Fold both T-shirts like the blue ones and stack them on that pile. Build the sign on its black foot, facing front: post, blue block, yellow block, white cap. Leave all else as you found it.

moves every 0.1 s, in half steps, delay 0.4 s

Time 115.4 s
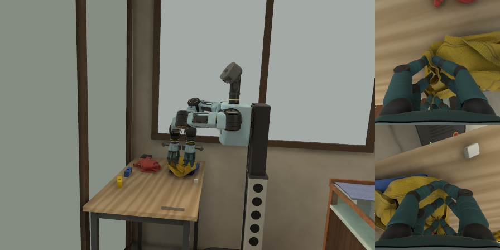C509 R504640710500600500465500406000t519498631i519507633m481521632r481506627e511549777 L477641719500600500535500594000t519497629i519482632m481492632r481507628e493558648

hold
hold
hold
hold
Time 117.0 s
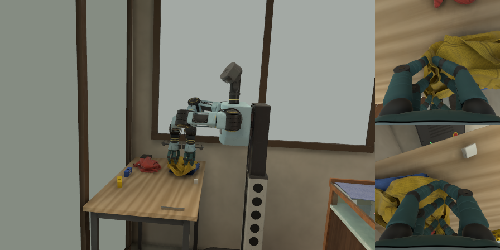C509 R504639709500600500465500406000t519498631i519507633m481521632r481506627e511549776 L477640719500600500535500594000t519497629i519482632m481492632r481507628e493557648

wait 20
R502486500 L500486500
R502474504 L498472502500498500500
R499456510500498500500 L494452503
R499442514500496500500 L492440503
R499434514e524460520 L488430505500496500500
R499430512500496500500 L486426503
R497428510 L484426503500496500500
R497428508500496500500 L480424500500496500500
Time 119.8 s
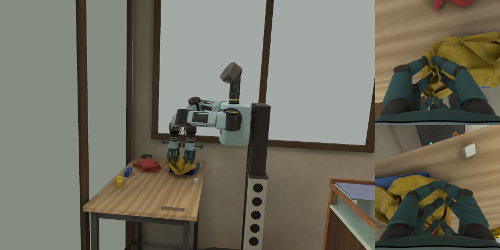C509 R504635710500600500466500406000t519498631i519507633m481521632r481506627e513546779 L477636719500600500534500594000t519497629i519482632m481492632r481507628e493555648

R498428504502496500500 L480426500500496502500
R498428502502496502500 L478426498502496504500
R496430500502496504500 L476426496503496508500
R496430498502496504500 L474428494505496510500
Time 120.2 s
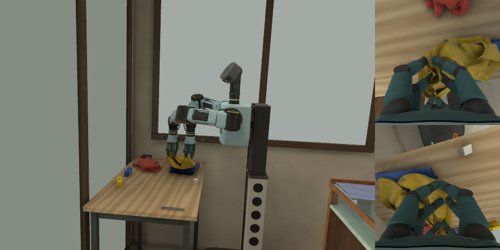C509 R503624712500600499468499405000t519498631i519507633m481521632r481506627e518540782 L474625720500600500532500595000t519497629i519482632m481492632r481507628e493550648

R494430496501496506500 L473428492507496513500
R494432497502496504500 L471430491507496513500
R494432497501496506500e516468501 L469432489507496511500
R494434497502496504500 L467432489507496511500
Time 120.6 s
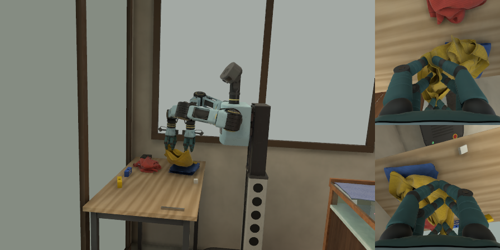C509 R503614713498600500470499405000t519498631i519507633m481521632r481506627e521536784 L470613720497600501530500595000t519497629i519482632m481492632r481507628e493544647

R494434496501496506500 L465434487507494511500
R495436494502494504500 L463436485507494513500
R493440493502496504500 L463440483505496510500
R494446496502496504500 L465446483505496510500
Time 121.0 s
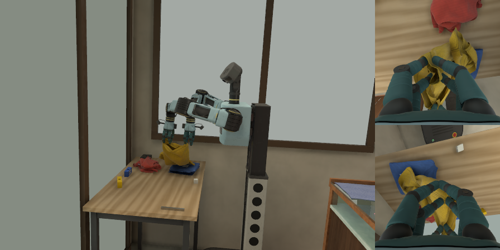C509 R501603713496600500472499404000t519498631i519507633m481521632r481506627e523531785 L465603719491600504528498596000t519497629i519482632m481492632r481507628e493538643

R494456496 L471456485503498508500
R496466496502498504500 L477466488503498506500
R498478496 L487478491
hold
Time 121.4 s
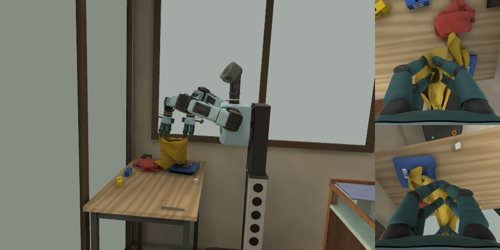C509 R500593713493600501474499403000t519498631i519507633m481521632r481506627e525528785 L459593717485599507526497597000t519497629i519482632m481492632r481507628e493534641

hold
L502496498500500502500
L502498498
hold
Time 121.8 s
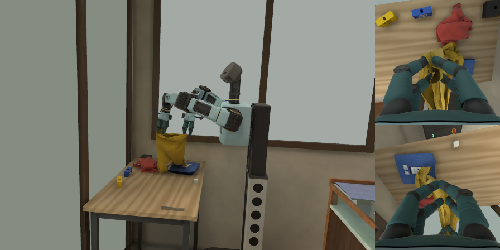C509 R499588712491600501475499403000t519498631i519507633m481521632r481506627e526526784 L456588716482598509525496597000t519497629i519482632m481492632r481507628e493533639

hold
hold
R502494496e502492500 L502494496
R502484498e502482500 L502484498e500486502
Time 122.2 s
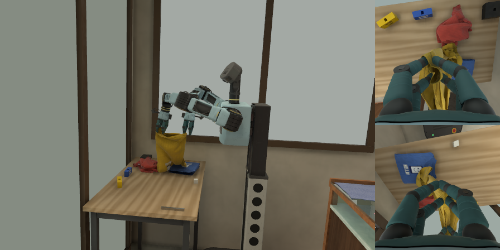C509 R499588712491600501475499403000t519498631i519507633m481521632r481506627e526526784 L455588716481598508525496597000t519497629i519482632m481492632r481507628e493532639

R502470498e502470500 L502468498e500472502
R502454498e500456500 L502454498e500456502
R502442498e500446500 L502440496e500446500
R502428496e502438500 L502428496e502438500
R502430496e502440500 L502430496e502438500
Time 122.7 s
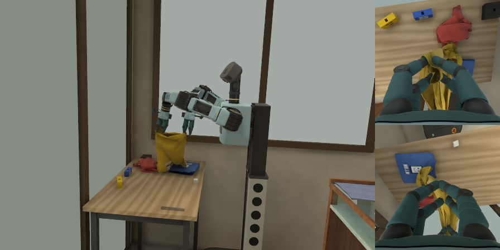C509 R499586712491600501475499403000t519498631i519507633m481521632r481506627e526524784 L455586716481598508525496597000t519497629i519482632m481492632r481507628e493531639

R502434496e500442500 L502434498e502442502
R502438496e500444500 L502440498e500444502
R502442498e500444500 L502442498e500446502
R502442498e500444500 L502442498e500446500
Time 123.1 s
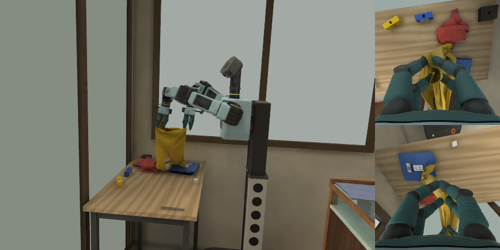C509 R499577712491600501475499403000t519498631i519507633m481521632r481506627e526515784 L455576716481598509525496597000t519497629i519482632m481492632r481507628e493522639

R502444498e500446500 L502444496e500446500
R502446496e498446500 L502444496e500448500
R502444496e498446500 L502444496e500448500
R502446496e498446500 L502444496e498448500
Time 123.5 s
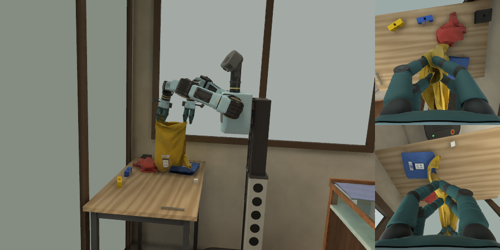C509 R499568712491600501475499403000t519498631i519507633m481521632r481506627e526507784 L455567716481598508525496597000t519497629i519482632m481492632r481507628e493513640

R502440498e500444500 L502442498e500444502
R502442498e500444502 L502442498e500444502
R502440498e500444500 L504440498e500444502
R504442496e498444500 L504442496e500446500
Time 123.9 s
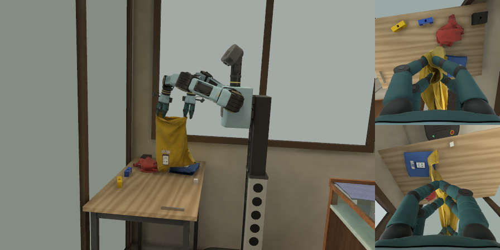C509 R499559712491600501475499403000t519498631i519507633m481521632r481506627e526498784 L455559716481598508525496597000t519497629i519482632m481492632r481507628e493504639

R504444496e498444500 L502442496e500446500
R502444496e498444500 L502444496e500446500
R502448496e498446500 L502448496e498448502
R502458496e496450500 L502458498e498452502
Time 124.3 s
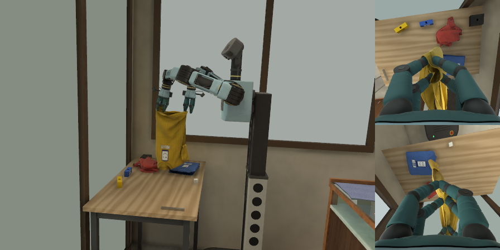C509 R499550712491600501475499403000t519498631i519507633m481521632r481506627e526489784 L455550716481598508525496597000t519497629i519482632m481492632r481507628e493495639

R502472498e496466500 L502472498
hold
R502494498
hold
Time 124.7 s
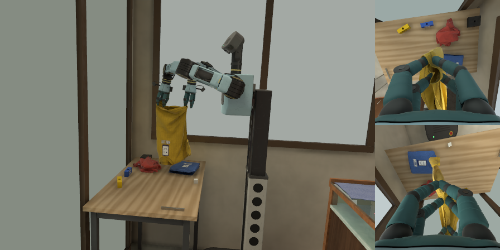C509 R499542712491600501475499403000t519498631i519507633m481521632r481506627e526481784 L455542716481598509525496597000t519497629i519482632m481492632r481507628e493487639

L502496496
hold
hold
hold
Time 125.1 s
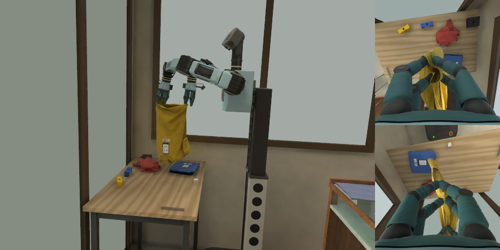C509 R499541712491600501475499403000t519498631i519507633m481521632r481506627e526478784 L455541716481598508525496597000t519497629i519482632m481492632r481507628e493485640

hold
R501498492500498500500 L495496492502498502500
R499496488500496500500 L485496487
R496494480500494500500 L472496480504494504500
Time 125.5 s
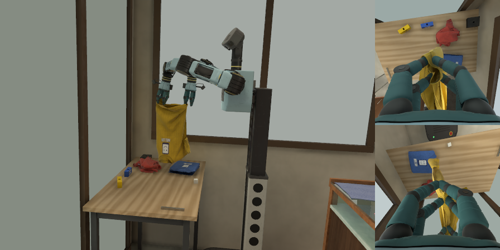C509 R499541712491600501475499403000t519498631i519507633m481521632r481506627e526478784 L455541716481598508525496597000t519497629i519482632m481492632r481507628e493485639

R492494475500494500500 L462494475505494506500
R490494471500494500500 L456494472505492508500
R491494469500492500500 L454492470505492508500
R491492469500492500500 L454494470505492508500
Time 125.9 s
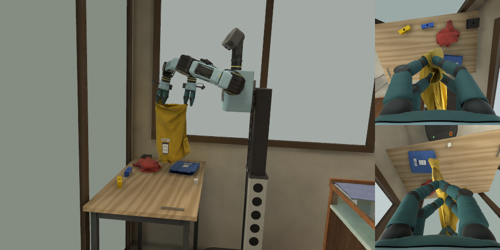C509 R499540711491600501477499403000t519498631i519507633m481521632r481506627e525478783 L453540715480598509524496597000t519497629i519482632m481492632r481507628e493485638

R491492469500492500500 L452492470505492510500
R491494469500492500500 L452494472505492510500
R491494469500492500500 L452494472505492510500
R492494471500492500500 L450494470505492508500
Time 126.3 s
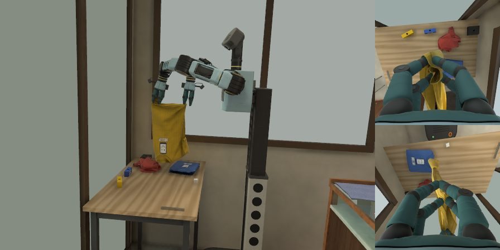C509 R497540707491600501480499402000t519498631i519507633m481521632r481506627e522477780 L446540711476597511520494598000t519497629i519482632m481492632r481507628e492485635

R492494471500492500500 L450494470505492508500
R492494471500492500500 L454494472505494508500
R494494473500492500500 L458494474505494508500
R498494478e490492479 L464494479505494508500
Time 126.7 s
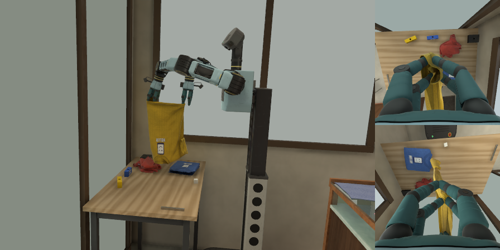C509 R495539703491600501484499401000t519498631i519507633m481521632r481506627e519477776 L438539707471595512516493598000t519497629i519482632m481492632r481507628e491485633

R500496482 L471496483
R503498488500496498500 L481496488
hold
hold
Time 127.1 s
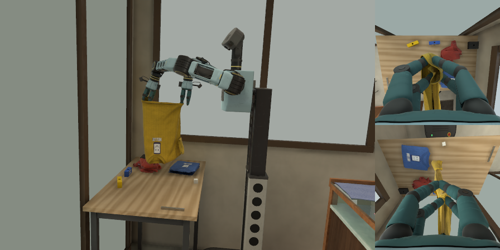C509 R492538699491600501488499401000t519498631i519507633m481520632r481506627e517476772 L432538703467594513513491599000t519497629i519482632m481492632r481507628e491486630

R508498499
hold
hold
hold
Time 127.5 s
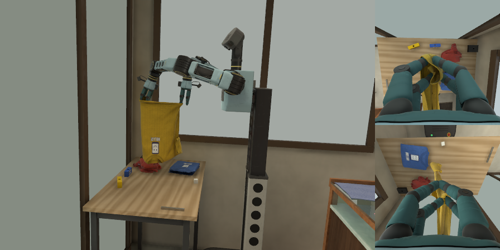C509 R492538698491600501489500401000t519498631i519507633m481520632r481506627e516475771 L430538702466593514512490599000t519497629i519482632m481492632r481507628e490486630

hold
hold
hold
hold
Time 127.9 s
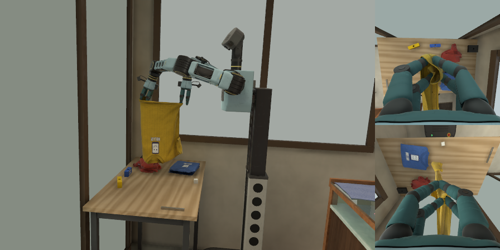C509 R492538698492600500489500401000t519498631i519507633m481520632r481506627e516475771 L430538702466593514512490599000t519497629i519482632m481492632r481507628e490486630

hold
hold
hold
hold
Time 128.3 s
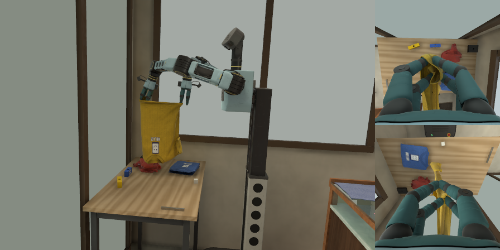C509 R492538698491600500489500401000t519498631i519507633m481520632r481506627e516475771 L430538702466593514512490599000t519497629i519482632m481492632r481507628e490486630

hold
hold
hold
hold
hold
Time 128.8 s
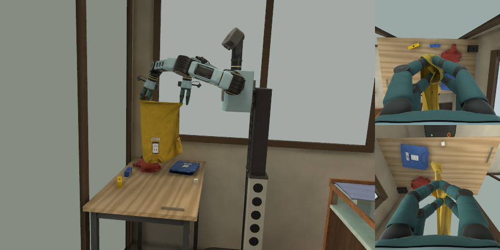C509 R492538698491600500489500401000t519498631i519507633m481520632r481506627e516475771 L430538702466593514512490599000t519497629i519482632m481492632r481507628e490486630

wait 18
R502500498 L502500498
R496500500 L504500498
R490500501 L506500497
R488500501 L506500497
L506500497
R496498500 L504500498500500502500
hold
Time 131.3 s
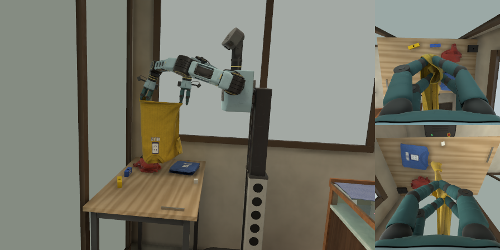C509 R491538698492600500489499401000t519498631i519507633m481520632r481506627e516476771 L430538702466593514512490599000t519497629i519482632m481492632r481507628e490486629

L504498500
hold
hold
hold
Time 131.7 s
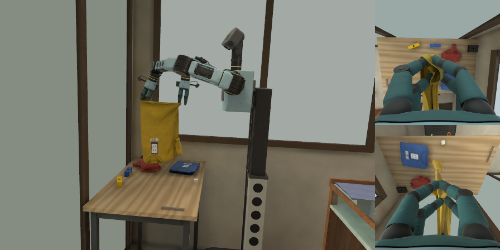C509 R489538698492600500489500401000t519498631i519507633m481520632r481506627e515476771 L430538702466593514512490599000t519497629i519482632m481492632r481507628e490485629

hold
hold
hold
hold
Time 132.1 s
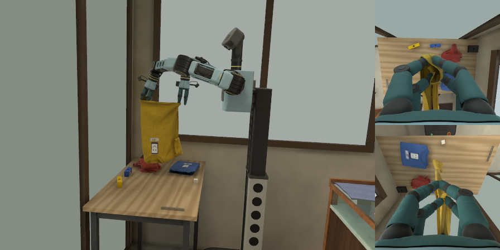C509 R489538698492600500489500401000t519498631i519507633m481520632r481506627e515476771 L431538702465593513512490599000t519497629i519482632m481492632r481507628e490485629

hold
hold
hold
hold
hold
